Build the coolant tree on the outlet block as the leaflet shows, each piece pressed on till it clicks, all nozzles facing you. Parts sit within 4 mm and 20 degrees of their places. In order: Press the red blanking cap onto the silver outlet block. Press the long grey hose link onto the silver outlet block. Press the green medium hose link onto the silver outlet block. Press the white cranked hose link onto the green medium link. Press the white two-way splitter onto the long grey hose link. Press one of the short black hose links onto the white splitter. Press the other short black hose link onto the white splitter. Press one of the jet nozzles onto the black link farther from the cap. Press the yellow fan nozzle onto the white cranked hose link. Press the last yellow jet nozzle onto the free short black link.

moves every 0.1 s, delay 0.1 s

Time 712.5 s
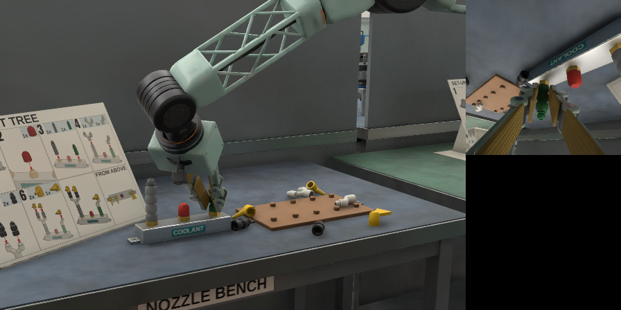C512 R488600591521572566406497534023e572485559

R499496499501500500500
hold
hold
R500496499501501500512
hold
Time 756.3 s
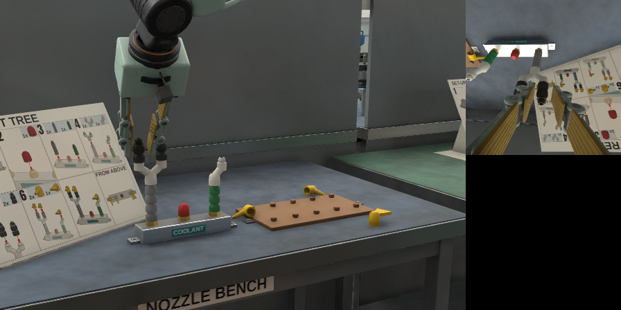C512 R452564570480580557406499467037e578462552

R508476488499500498500
R516471494496501495500
R527471510491503489500
R536477529486505484500
R542485540483506482500
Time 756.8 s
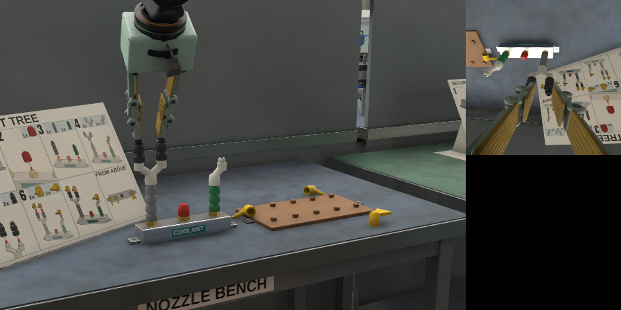C512 R459553568486584553405504468037e581451553

R546491544481506483500
R546497546479507484500
R545501547478508485500
R544506548477509486500
R544507548476510488500
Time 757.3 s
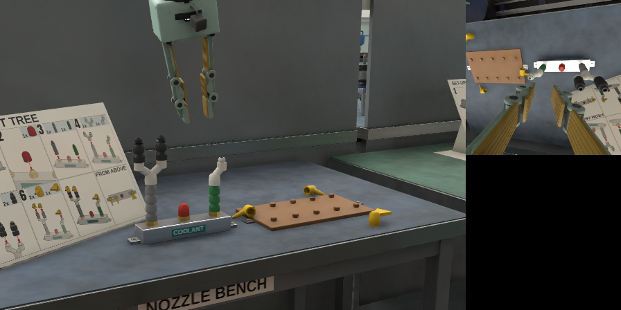C512 R482549589512596524406519473037e584432580

R542509548476511491500
R542511548476512493500
R542513547476513495500
R540514548477514498500
R540516548478516500500
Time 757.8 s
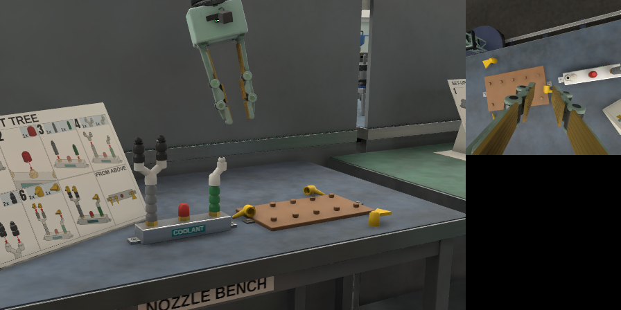C512 R504554613524595482404521482037e589423613

R540518547480517502500
R539519547481517503500
R538519547484518505500
R537522547486519506500
R538523546487519506500
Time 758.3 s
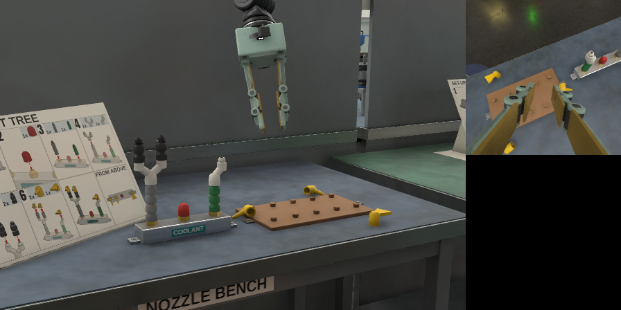C512 R524564637509584447401513505037e602418647

R537525546489520506500
R536529546492520506500
R537530544494521507500
R534534542496521506500
R533537541498520505500
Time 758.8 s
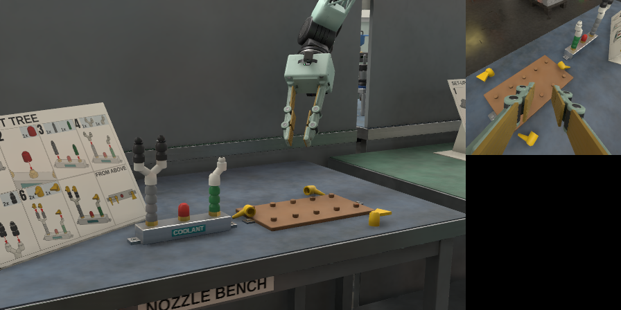C512 R543577660477572434408505538037e617419676

R529538536499519503500
R523538528500517502500
R515535518501513501500
R506531508502509500500
R501522502502506500500
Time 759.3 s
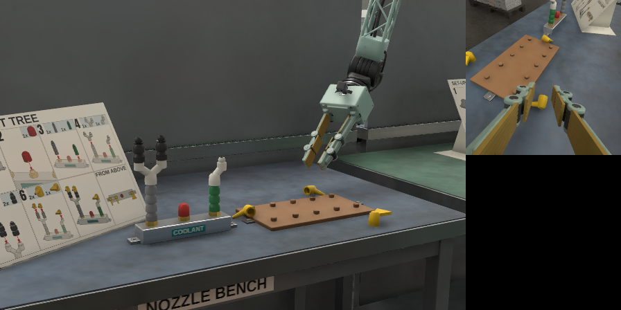C512 R557597677452566443424501565037e627430696

R499511499
hold
hold
hold
hold
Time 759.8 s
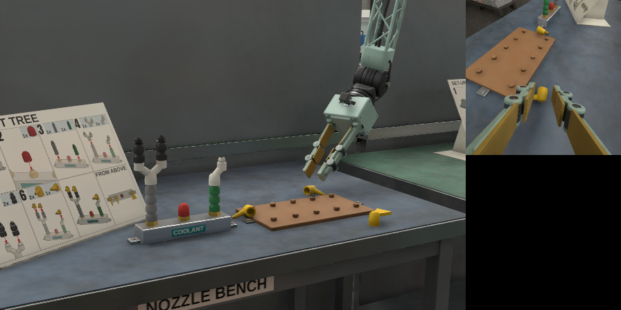C512 R557602677449567446428500569037e625433697

R495507494
R490514488500501499500
R487518485
R488515487
R491512490
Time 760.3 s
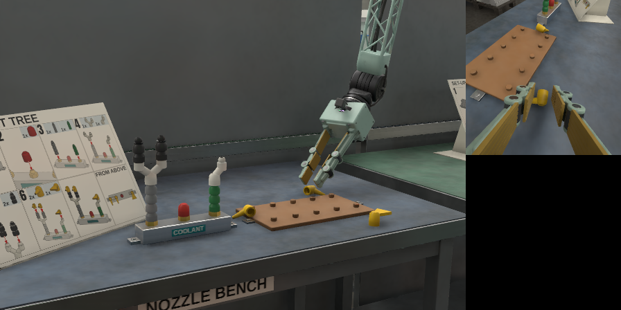C512 R553607673449568447428501570037e621437695

R494509493
R497504496
hold
hold
hold
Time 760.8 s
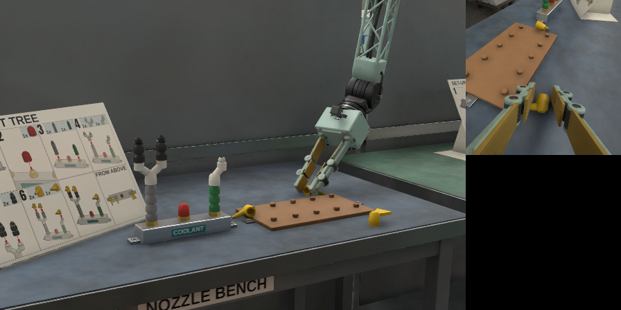C512 R551611670449568447428501570037e618440694

R500500500500500500463
hold
hold
hold
hold
hold
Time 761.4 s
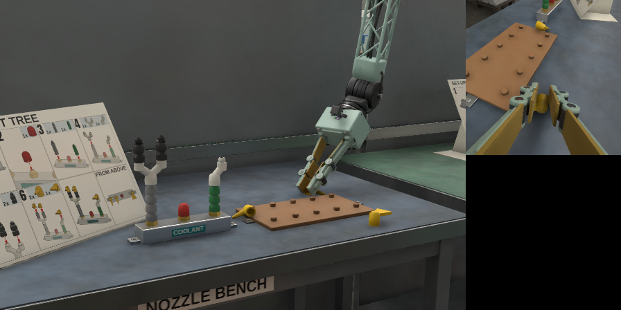C512 R551611670449568447428501570023e618440694

R499491499501500500500
R496475496503499499500
R489462489507497498500
R479458479512494496500
R471460470516492495500
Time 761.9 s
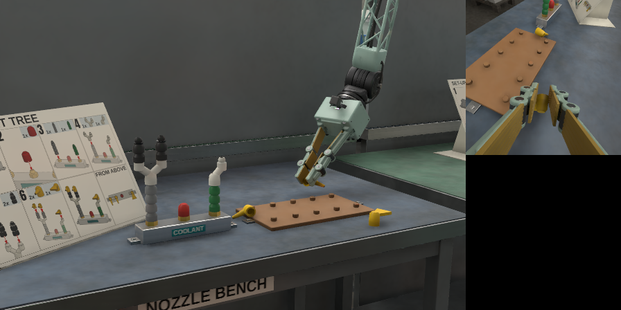C512 R549602668449570449428498569023e619431688

R466461464518491495500
R463462462519490495500
R461465461519490495500
R463470463519491495500
R467476468517493497500
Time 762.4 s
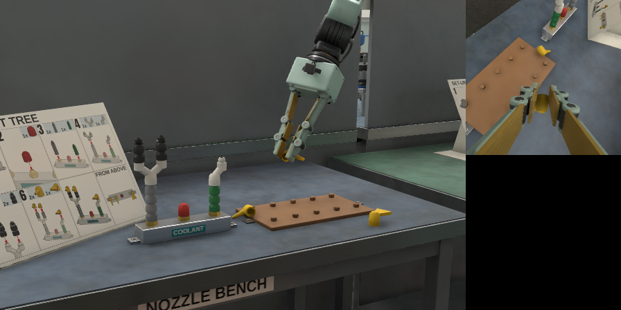C512 R532582650463586466417486553023e613406653

R472480472514493498500
R474482475513494498500
R475483476512494498500
R477485476512494497500
R476486476512494497500
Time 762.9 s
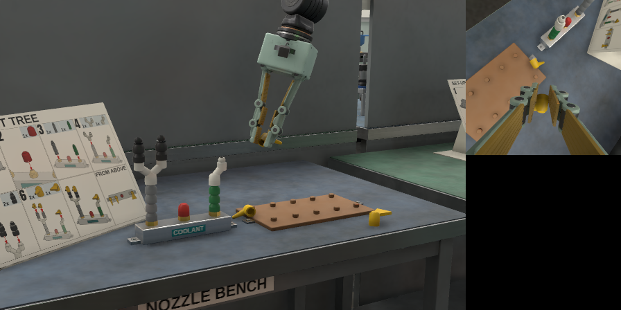C512 R517572636472595485410479538023e610398628

R476487475513494498500
R475487474514494498500
R474486472514494497500
R471486471515493497500
R466485467518492497500
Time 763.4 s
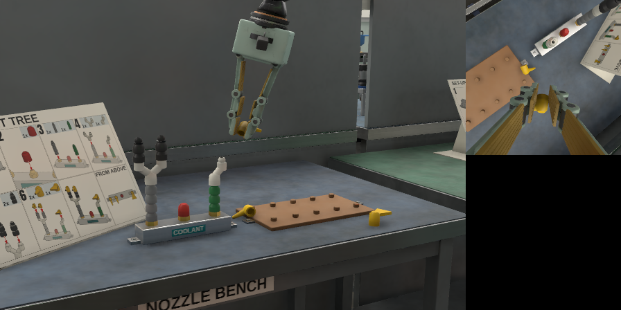C512 R504564622477597503405477522023e606399609

R461483461521491496500
R458483458522491496500
R458485458522490496500
R458488459521490497500
R459490459521490498500
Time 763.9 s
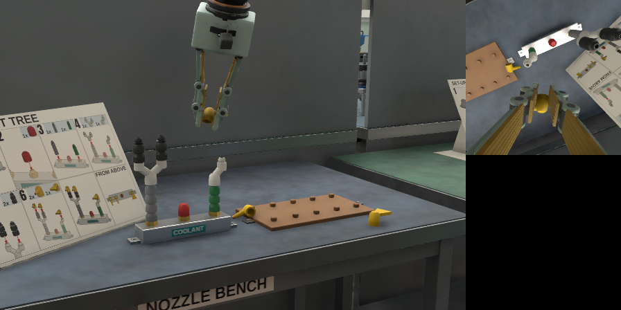C512 R484555603483594531401483499023e596411584

R460493460520491498500
R462496461520491499500
R464501464518492499500
R466504468517492499500
R471508473514493499500
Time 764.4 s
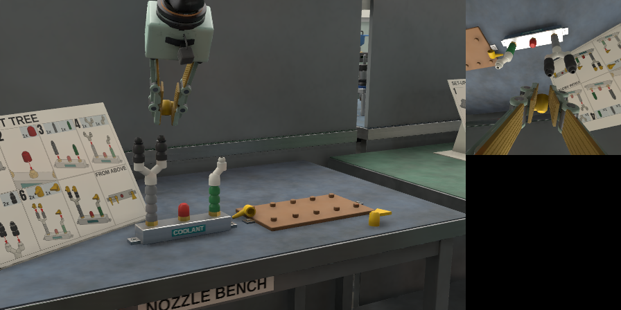C512 R463550582482581555402493480023e585438560

R478512478512494499500
R485517485510495500500
R490520491507496500500
R496516497
R499508500
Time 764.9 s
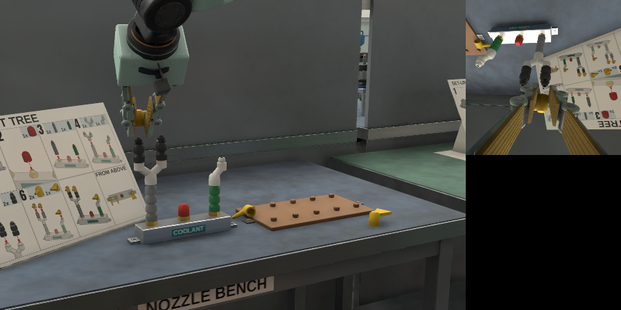C512 R452556571479571567404500471023e579465547

R501501500500499500500
hold
hold
hold
hold
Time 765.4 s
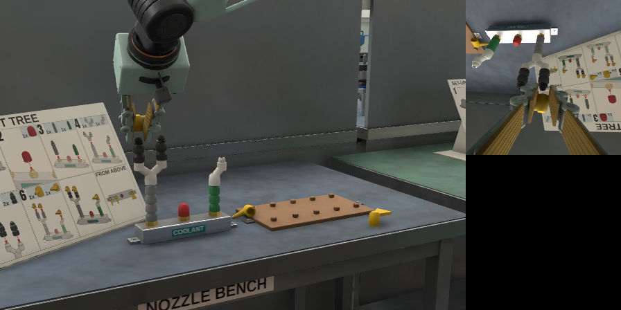C512 R452558571478570568405500469023e579466547

R501506500
R502511500
R501513500
R500509500
R500505500
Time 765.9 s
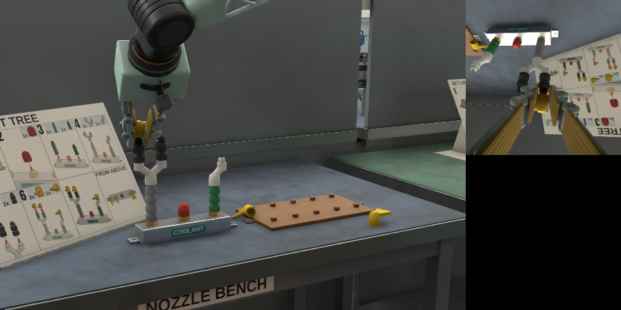C512 R452561571478570568405500469023e578467547

R500503500
hold
hold
hold
R500501500500500500514
hold
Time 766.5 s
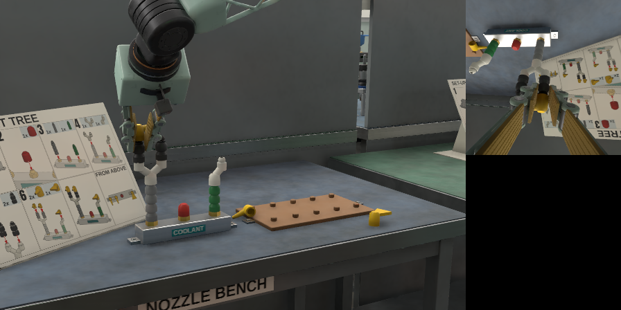C512 R452562571478570568405500469023e578468547

hold
hold
hold
hold
hold
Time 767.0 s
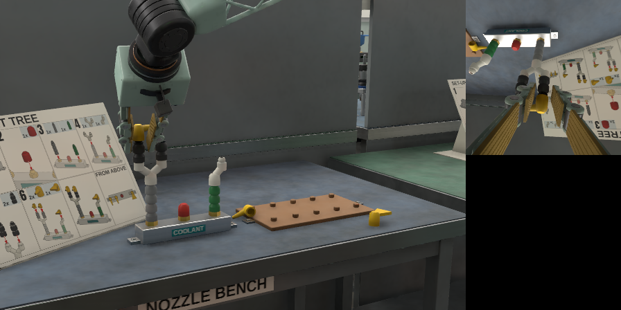C512 R452563571478570568405500469037e578468547

hold
hold
R501496497
R503492492
R505485485499499499500
R506481482499498497500
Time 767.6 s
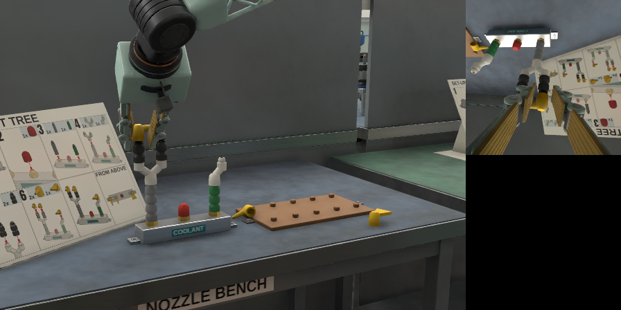C512 R453560569478570568405500469037e579467546

R506483488496492492500
R504488497493486486500
R503489505491482483500
R502491505489479482500
R503491506488478483500
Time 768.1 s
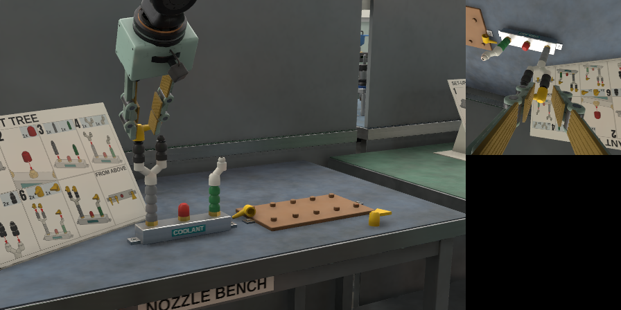C512 R455553565479580557416515448037e581455548

R503490508487476485500
R502492507487475487500
R502491508487474489500
R502492508487474492500
R502492510487473494500
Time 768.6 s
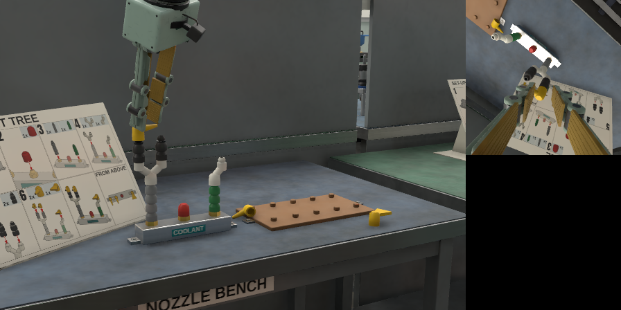C512 R457549568480593532451519415037e584438563

R503491510487473497500
R502491510488473500500
R502491511490473503500
R501492512491474505500
R501495512493478507500
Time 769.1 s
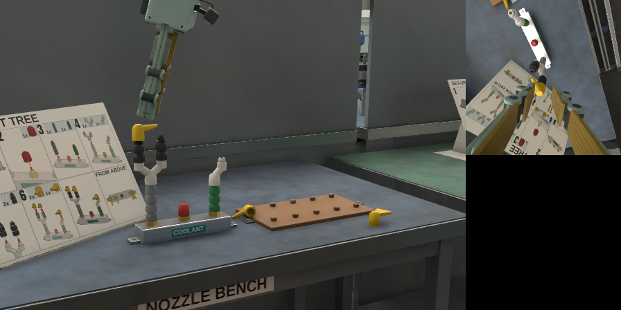C512 R458545573472596504498504400037e590422579

R500497511495482507500
R498502507497487506500
R496508505498491504500
R497508502499496502500
hold
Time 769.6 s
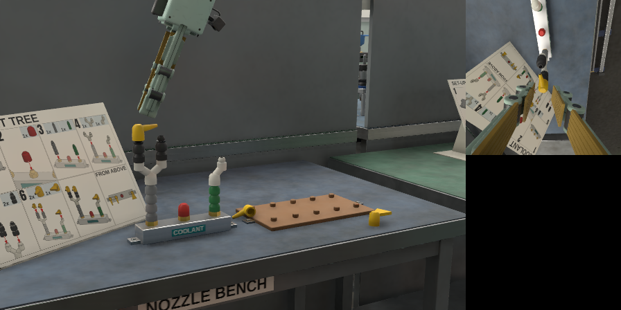C512 R457546577464593491524500403037e594414588

R500500500500500501500
hold
hold
R496507500500500498500
R491516499501499496500
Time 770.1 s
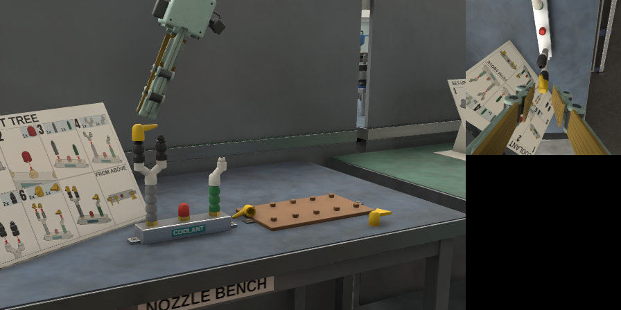C512 R457546577463592491524500403037e594414589

R489523498
R491522498
R494516499
R495513499
R498508499
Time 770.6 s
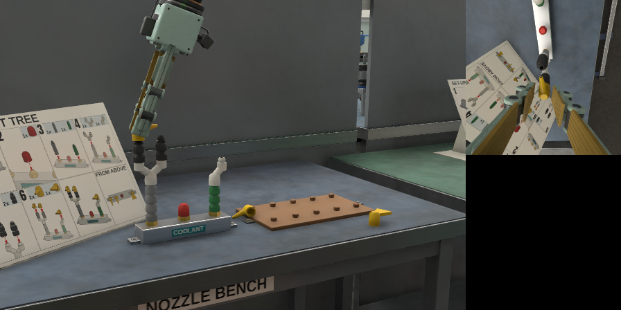C512 R452556576467594491525500403037e587425588

hold
R500499500
hold
R500500500500500500463
hold
hold
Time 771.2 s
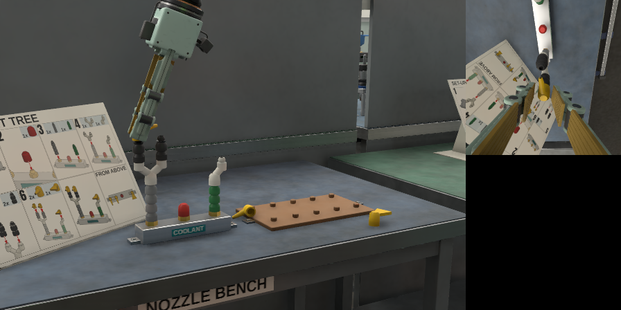C512 R452557576466594491525500403037e587426588

hold
hold
hold
R499498500500501500500
R499490499500503499500
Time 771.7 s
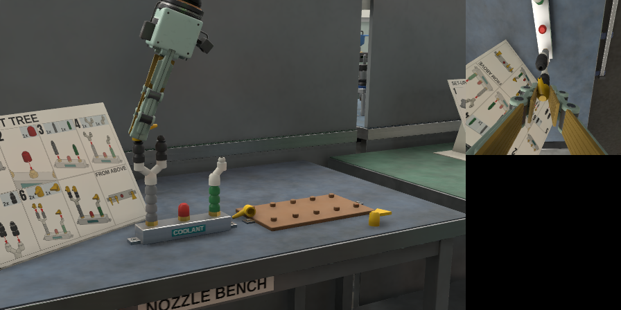C512 R452557576466594491525500403024e587426588

R498482498499507497500
R497486495499514495500
R495497492498522493500
R495506492500527493500
R496506494501529493500
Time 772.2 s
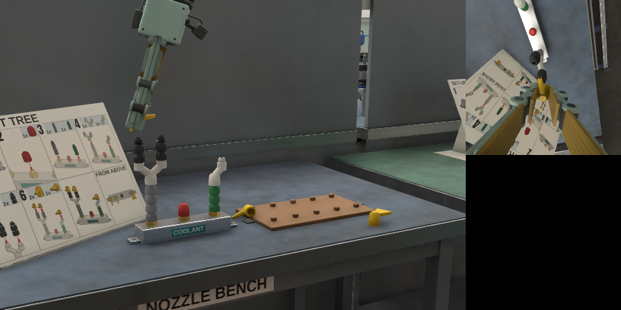C512 R451552574472596496500496400024e585429585

R496503496502530495500
R497502497503530496500
R499501498504530498500
R499499499505531500500
R500499500506531501500
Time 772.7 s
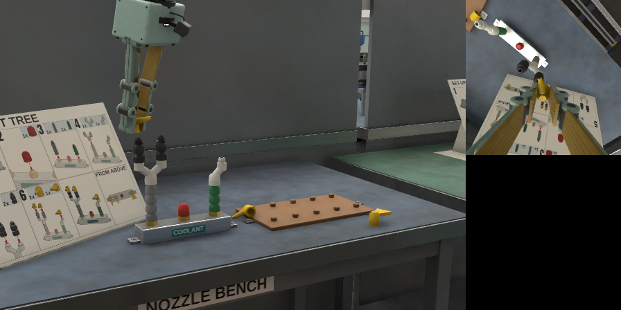C512 R449553572482598511448500415024e580443577

R500497500507531501500
R502497501507531503500
R503496502508530504500
R504495502507527505500
R503497501507523504500
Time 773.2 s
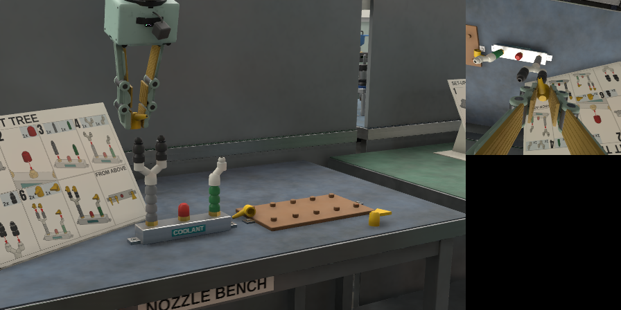C512 R450550573488595529411502455024e576456569

R503503502506517503500
R502508501504512502500
R502508500
R501504499501502501500
hold
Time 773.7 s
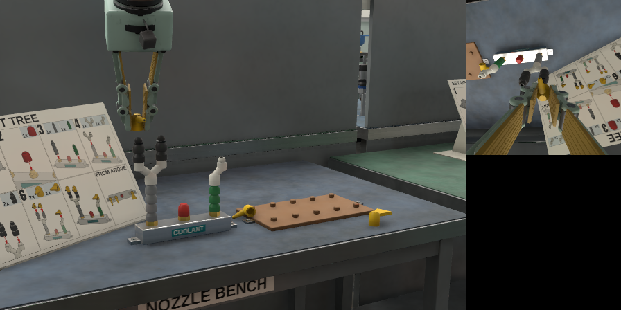C512 R451552574491592537403500476024e574467564

hold
R500506501500500500500
R501511501501500500500
R501514500
R501513499
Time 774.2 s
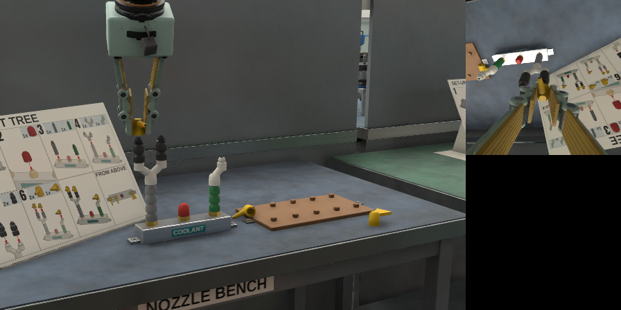C512 R451555574491592538403500477024e574466564

R500510500
R500509501
R500510501
R500511501498500499500
R500510501
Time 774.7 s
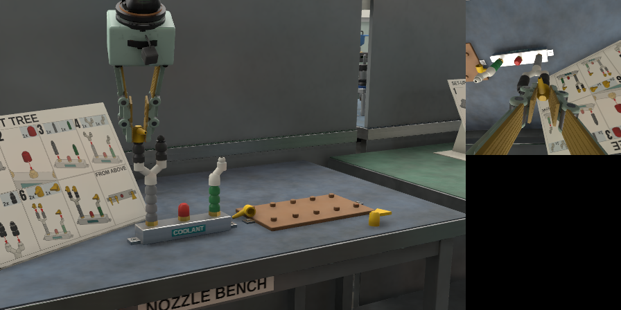C512 R451558574490592539403500477024e574466563

hold
hold
R500504501500500500500
R500501500
R500498500
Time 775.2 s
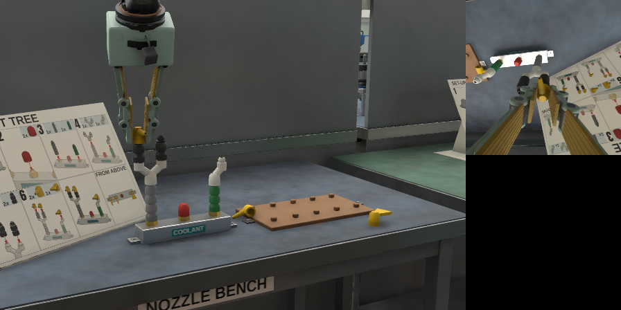C512 R451558574491592538403500477023e574467564

R500496499
hold
hold
R499496500501500500513
hold
hold
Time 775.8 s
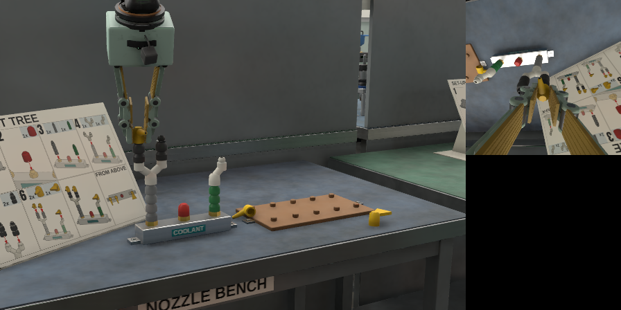C512 R451558574491592538403500477024e574468564

hold
R501499499
R501493497
R502483494500499500500
R503474491500498499500
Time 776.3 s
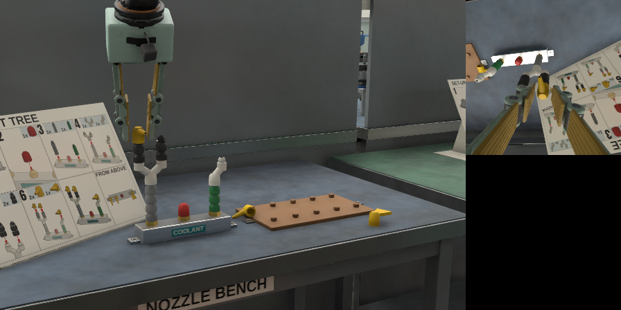C512 R451556573491592538403500477037e574467563

R509470493501493496500
R516474500502486491500
R524484509502480488500
R530495513501478487500
R535505515501478487500
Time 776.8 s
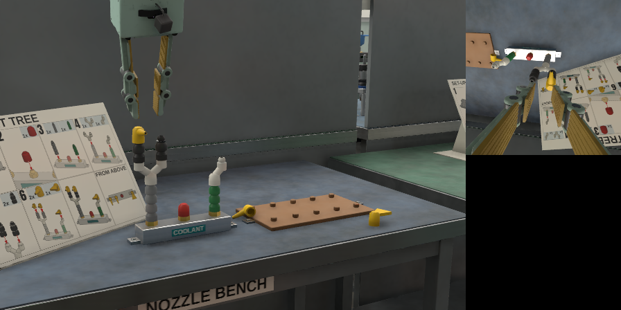C512 R457544572493592539410511459037e578453563

R538511515500478486500
R541516516500477485500
R543518517499477485500
R545521516498477484500
R548522516498477484500
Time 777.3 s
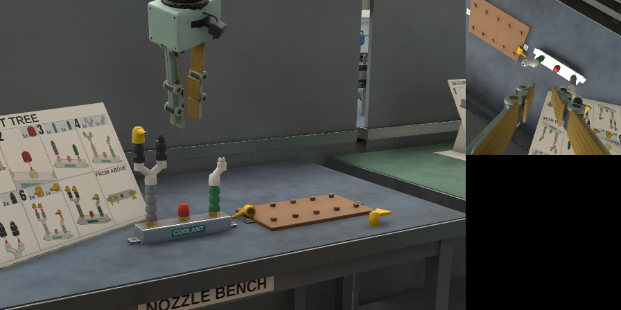C512 R478550580498592539440530426037e587429568

R550524516498477484500
R552523516497478485500
R552524515497478485500
R554524514496478485500
R555524513496479485500
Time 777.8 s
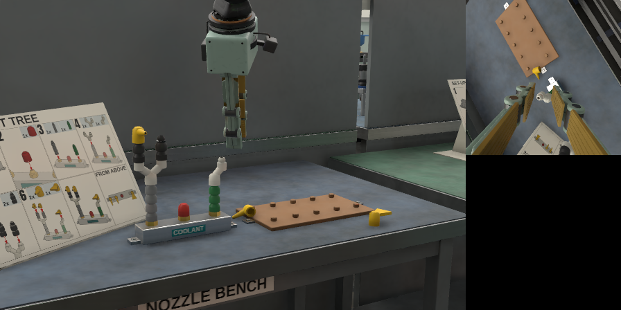C512 R504563589505593537485537408037e595415573

R556524513495480485500
R557524511495480485500
R558523511495481486500
R559524511494481487500
R559524510494482487500
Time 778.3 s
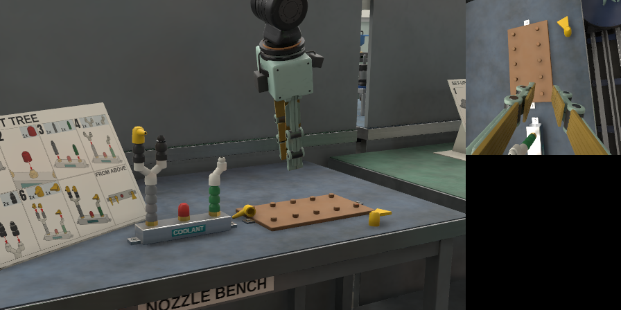C512 R534576595512593534530529409037e600407577

R559525509494482487500
R557526508493483488500
R554526508493484489500
R547526506494486490500
R538525505495489492500
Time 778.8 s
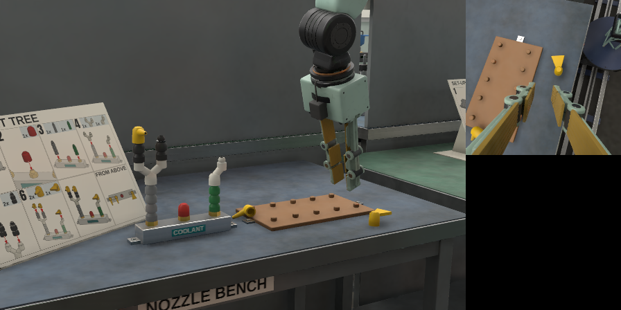C512 R565589600520594529563511423037e601405581

R527524505497493494500
R517519504498496496500
hold
hold
R499500500
